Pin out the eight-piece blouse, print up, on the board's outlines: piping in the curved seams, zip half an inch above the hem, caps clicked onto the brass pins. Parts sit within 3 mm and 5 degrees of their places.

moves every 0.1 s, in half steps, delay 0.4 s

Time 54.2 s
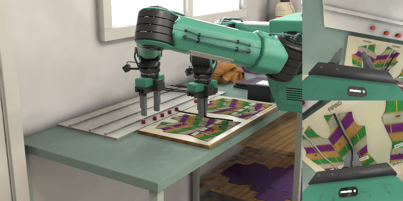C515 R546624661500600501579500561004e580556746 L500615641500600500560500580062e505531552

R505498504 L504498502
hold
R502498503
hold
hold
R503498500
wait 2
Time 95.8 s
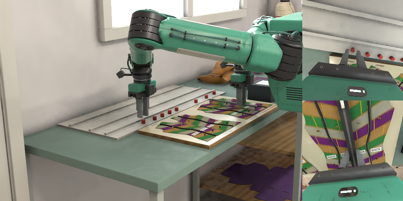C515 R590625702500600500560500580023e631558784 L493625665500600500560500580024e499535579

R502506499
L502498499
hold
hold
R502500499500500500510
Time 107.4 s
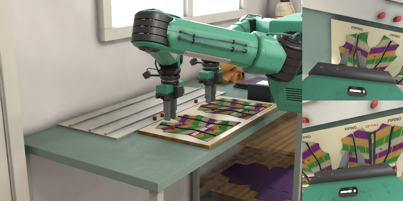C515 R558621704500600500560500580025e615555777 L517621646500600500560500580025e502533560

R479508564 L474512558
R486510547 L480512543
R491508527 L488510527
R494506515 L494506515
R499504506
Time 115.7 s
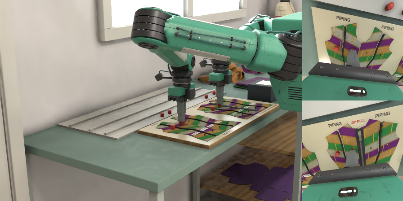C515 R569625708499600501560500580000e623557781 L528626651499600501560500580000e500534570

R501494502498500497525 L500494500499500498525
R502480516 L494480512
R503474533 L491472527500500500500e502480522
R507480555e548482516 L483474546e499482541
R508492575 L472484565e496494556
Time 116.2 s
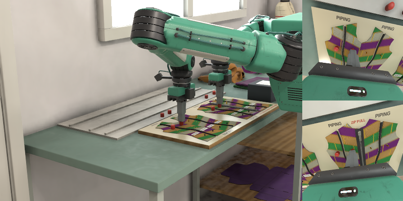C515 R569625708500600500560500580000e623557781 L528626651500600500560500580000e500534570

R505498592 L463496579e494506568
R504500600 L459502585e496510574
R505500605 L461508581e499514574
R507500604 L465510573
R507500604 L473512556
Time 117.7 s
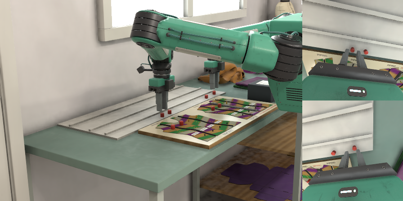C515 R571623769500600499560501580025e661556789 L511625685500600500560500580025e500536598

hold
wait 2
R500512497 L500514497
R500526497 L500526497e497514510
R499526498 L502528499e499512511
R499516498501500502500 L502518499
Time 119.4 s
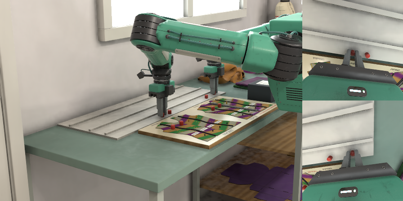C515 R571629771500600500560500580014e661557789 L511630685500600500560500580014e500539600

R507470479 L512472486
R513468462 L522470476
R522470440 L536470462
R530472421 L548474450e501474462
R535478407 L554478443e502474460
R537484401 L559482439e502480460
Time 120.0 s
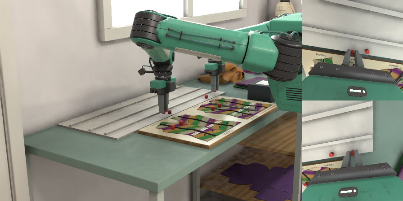C515 R572625768500600500560500580014e661556789 L513626684500600500560500580014e500537598

R535490405 L557490440e501488466
R531494416 L551496448e500492470
R524498433 L541500458e499496476
R519500450 L531500468e499498483
R513500467 L520498480e500498490
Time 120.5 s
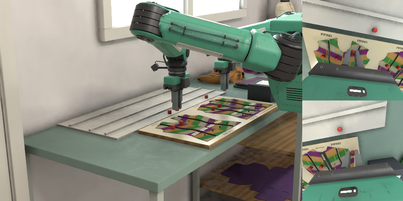C515 R581620746500600501560499580014e662554789 L526620670500600500560500580014e501530588

R508498481 L511498489
R503498490498500501500
hold
R502498499
hold
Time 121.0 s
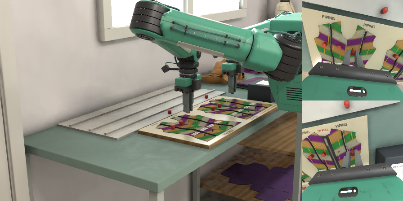C515 R586619732500600501560499580014e658554789 L535620661500600500560500580014e501528582

hold
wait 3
R502514499 L500514497
R503528498 L500528497
R502526499 L502528499
R502518499 L502518499
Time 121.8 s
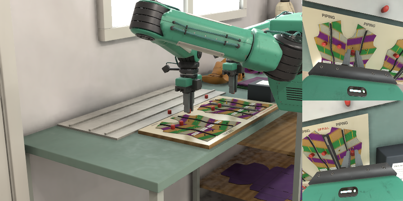C515 R586619731500600500560500580014e658554789 L535620661500600499560500580014e501528582

R502514499 L502512499
R502512496 L502512499
R502510496 L502512499
R502510499 L500510497
hold
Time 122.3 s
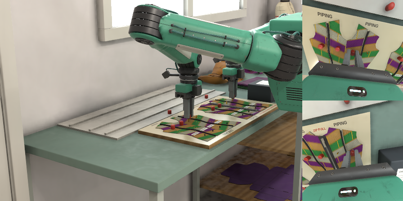C515 R586625731500600500560500580014e658557789 L535626661500600499560500580014e500532584

L502500499
hold
hold
R500500497500500500511 L502500499502500499510
hold
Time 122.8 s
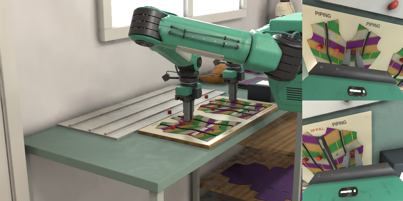C515 R586627731500600500560500580014e657558789 L535628661500600499560500580014e500533584

hold
R502498499
R502494499 L500496497
R502482499 L500482497
R502472499 L502470499e506480498
R502478499 L502478499
R502490499 L502492499
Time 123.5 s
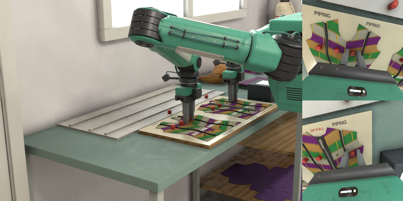C515 R586628731500600500560500580025e657558789 L535628661501600500560500580024e500533584

hold
R500498497502500499475 L502498499500500500476
L502498499
R502498499500500500500
hold
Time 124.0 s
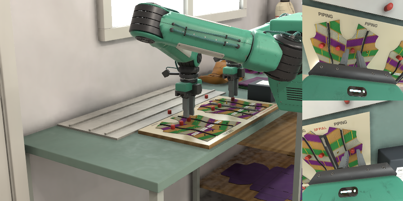C515 R586623731500600500560501580025e658556789 L535624661501600500560500580024e500531583

R502502499 L500500497
R500510497 L500510497
R500518497 L500520497
R502524499 L502526499
R502534499 L500532500
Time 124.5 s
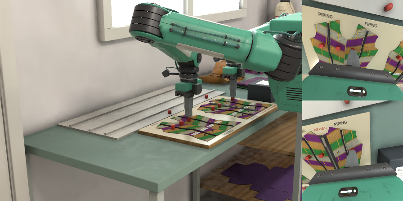C515 R586623731500600500560500580000e658556789 L535624661501600500560500580000e500530583

R502536499 L500536500
R502540499 L500540500
L500540500499500498500
hold
hold
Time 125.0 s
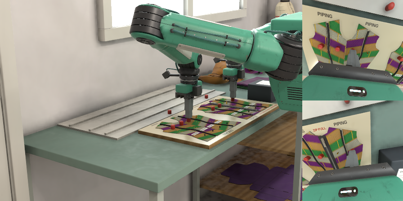C515 R586625731499600501561500580000e657557789 L535626661500600501560500580000e500532584

hold
R502516499e498500501 L500516500
R500494500498500497525 L498492501499500498525
R491480507 L495480514
R481474517 L489472529
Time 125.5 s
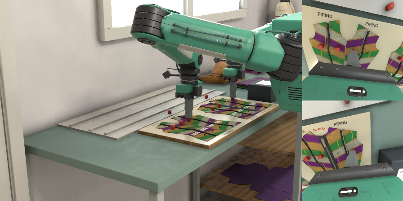C515 R586625731499600501561500580000e657558789 L535626661499600501560500580000e500532584

R466478529 L481474545
R452490540 L469486562e503498546
R441500551 L462496578e504506560
R437502556e470496498 L459500585e504514568
R439502552e468494497 L463506579e505520565
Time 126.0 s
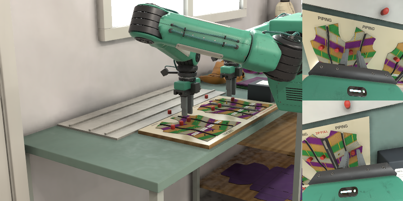C515 R583621734500600500561500580025e656555789 L533622665500600500560500580025e501530587

R446504544 L467512571e505522559
R457508536 L473514556e505522549
R468510527 L479512542e504522538
R481508515 L487508525e503514523
R491506507 L494506512
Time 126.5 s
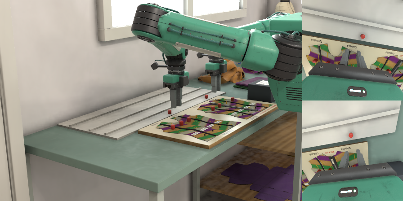C515 R567621748500600500561500580025e649555788 L523622686500600500560500580025e502533603

R495502504 L497504502
hold
hold
L502498499500498500500
hold
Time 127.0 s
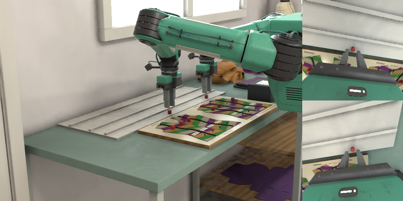C515 R561624754500600500560500580025e646555787 L519624695500600500560500580025e503536609

hold
R502512496 L500514497
R502526496 L503528498
R500528497 L503528498
R502518499 L502518499
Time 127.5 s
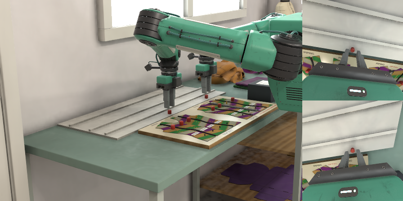C515 R560624754500600500561500580025e646555787 L518625695500600500559500580025e503536609

R502508499 L500508497
hold
hold
R500498497500500500484 L500498497500500500484
hold
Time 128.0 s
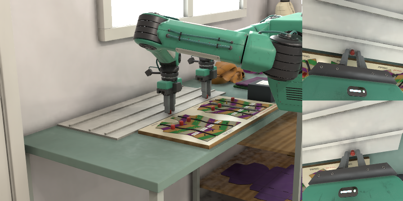C515 R560629754500600500561500580025e645558787 L519630695500600500559500580025e502539610

hold
hold
R500496497
R502488496500500500495 L502488499502500499495
R504478492 L504478495
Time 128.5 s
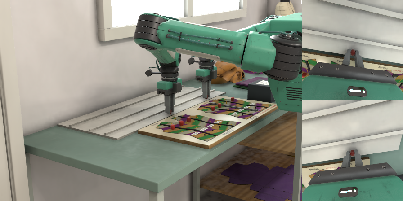C515 R560629754500600500561500580014e645558787 L519630695500600500559500580014e502539610

R509470483 L512470486
R517468469 L524470476e502476486
R525470450 L537472463e501472479
R534474433 L547474453e500474474
R540478421 L557478443
R545482417 L562482439
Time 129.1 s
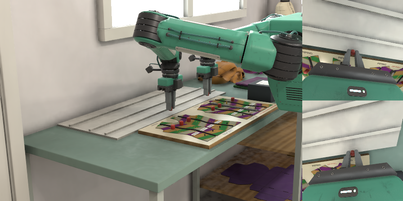C515 R562625751500600500561500580014e646557787 L520626693500600500559500580014e502538608

R542490420 L559490442
R538496428e483494498 L552496450
R530500444 L542500460e501490489
R523498457 L530500470
R514498472 L520498480
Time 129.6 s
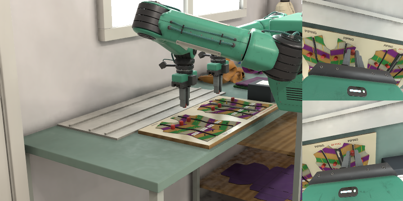C515 R571619733500600500561500580014e646554787 L534620680500600501559500580014e502530600

R508500484 L513500487
R504498492
hold
L502498499
hold
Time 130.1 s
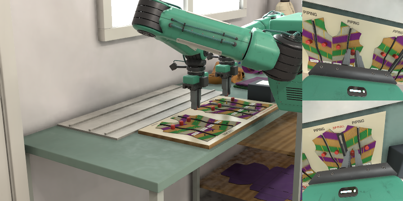C515 R577619721500600500561500580014e642553787 L543620671500600500559500580014e502528596

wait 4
R502514499 L500514497
R503528498 L502528496
R502528499 L503528498
R502518499 L502518499
R500512497 L500512497
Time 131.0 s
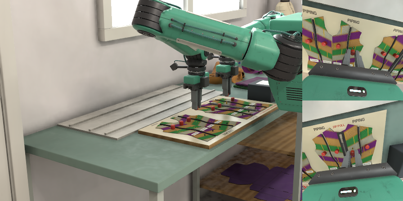C515 R578619721500600500560500580014e641553787 L543620671500600500559500580014e502528596

R500510497 L500510497501500502500
R502510499 L502510499
R502510499 L502510499
hold
hold
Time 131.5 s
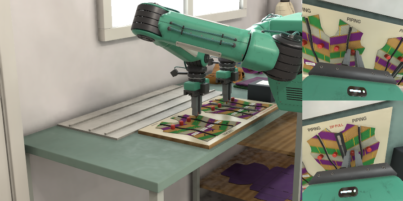C515 R578626721500600500561500580014e641557787 L543626671500600500559500580014e501531598

R500500497500500500510 L500502497500500500510
R500500497500500500508 L500502497500500500507
hold
R502498499
R502496499 L502494499
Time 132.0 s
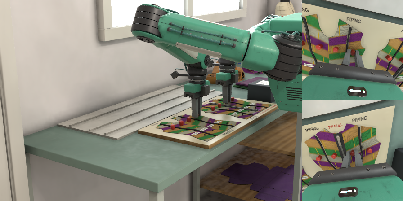C515 R578627721500600500561500580024e641558786 L543628671500600500559500580019e501532598

R502482499 L502482499
R502470499 L502470499e506482498
R502476499 L502476499
L502490499
hold
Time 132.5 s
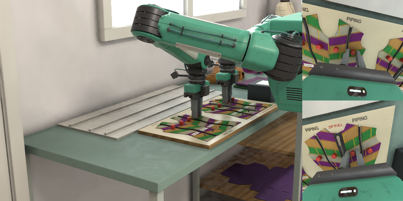C515 R578627721500600500561500580022e641558786 L543628671500600500559500580021e501532598

R499500498500500500478 L499498498500500500479
hold
hold
L502500499
R502500499 L502502499
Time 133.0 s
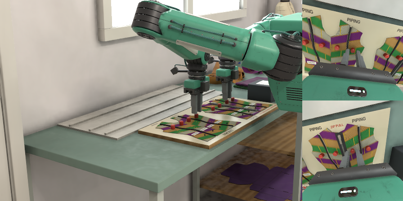C515 R578623721500600500561500580021e641556787 L543624671500600500559500580021e502529597

R502508499 L502510499
R502518499 L502518499
R500524497 L502524499
R502534499 L500532497
R502538499 L500536497
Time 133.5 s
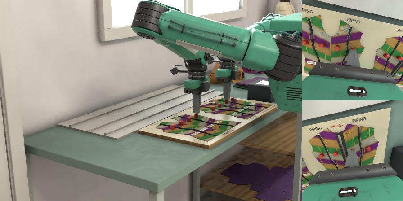C515 R578624721500600500560500580000e641556787 L543625671500600500559500580000e502530597

R502540499 L499538498
L499540498
hold
hold
hold
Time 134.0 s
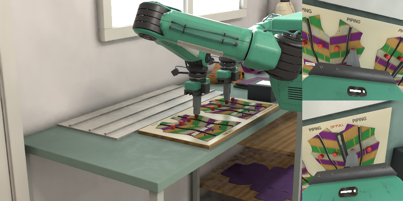C515 R578625721499600501560500580000e641557787 L543626671499600501559500580000e501531598

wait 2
R502516499 L500514497
R502494499498500497540 L500492500498500497540
R504480499499500498540 L500478503499500498540e504484499
R510470500501500502540 L499470506500500500540
R512466499501500502540 L501466504501500502540
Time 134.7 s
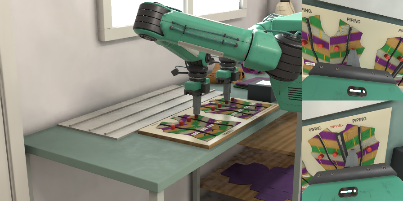C515 R578625721499600501560500580000e641557786 L543626671499600501559500580000e501531598

R506468498500500500537e507478502 L500468503501500502530
R502472499 L500472500
R500476500 L500476500
R502478499 L502476499
R502478499 L502478499
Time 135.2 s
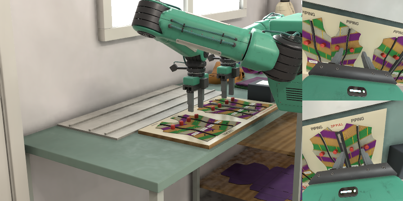C515 R579620721500600500560500580063e643555787 L543621672500600500559500580070e502528597

R500480497 L502482499
R500480497 L500480497e503488498
R499466498 L500464497e504480492
R500452500 L502450499e506476488
R502464499 L502462499e504484489
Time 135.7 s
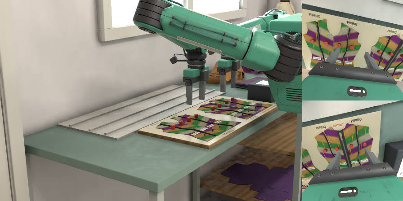C515 R579613721500600500560500580079e643551787 L543614673500600500560500580080e503525595

L502484499
hold
hold
hold
hold
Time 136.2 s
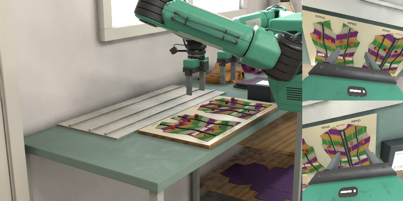C515 R579605721500600500560500580079e644546786 L542605673499600500560500580080e505520593

hold
hold
hold
hold
hold
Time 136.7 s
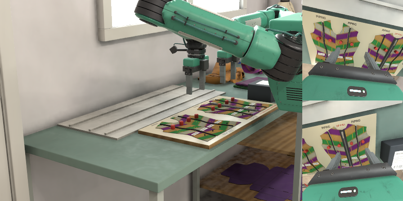C515 R579605721500600500560500580079e644546786 L543605673500600500560500580080e505520593

hold
hold
hold
hold
hold
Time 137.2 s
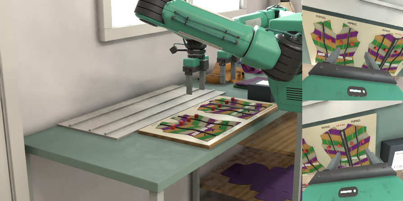C515 R579605721500600500560500580079e644546786 L542605673500600500560500580080e505520593

done
